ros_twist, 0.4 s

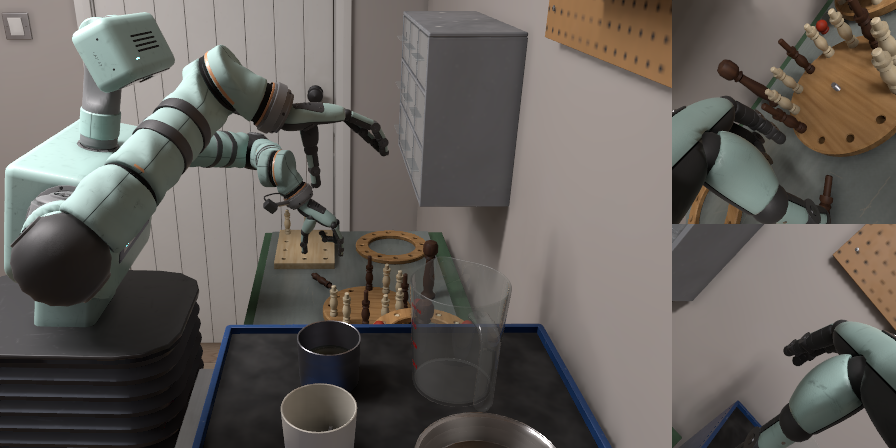R 496 -235 444, 43 8 -90, 88 17 43, 81, tips 13 -10 103, 18 89 104, 3 90 105. L 449 177 120, -1 3 -100, -99 13 1, 44, tips 12 0 104, 13 -77 105, 5 -37 62. Base. Camera 484 -1071 710, -1 92 -39, 100 1 0

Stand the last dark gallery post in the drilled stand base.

right_twist: {linear: {x: 0.000, y: 0.000, z: 0.000}, angular: {x: 0.00, y: 0.00, z: 0.00}}
right_gripper: {position: 0.081}
right_thumb: {thumb_x: 0.000, thumb_y: 0.000, thumb_z: 0.000}
right_index: {index_x: 0.000, index_y: 0.000, index_z: 0.000}
right_middle: {middle_x: 0.000, middle_y: 0.000, middle_z: 0.000}
left_twist: {linear: {x: 0.002, y: 0.022, z: -0.020}, angular: {x: 0.22, y: 0.04, z: 0.40}}
left_gripper: {position: 0.016}
left_thumb: {thumb_x: 0.000, thumb_y: -0.036, thumb_z: 0.000}
left_index: {index_x: 0.000, index_y: 0.035, index_z: 0.000}
left_middle: {middle_x: 0.000, middle_y: 0.000, middle_z: 0.000}
cmd_vel: {linear: {x: 0.000, y: 0.000}, angular: {z: 0.000}}
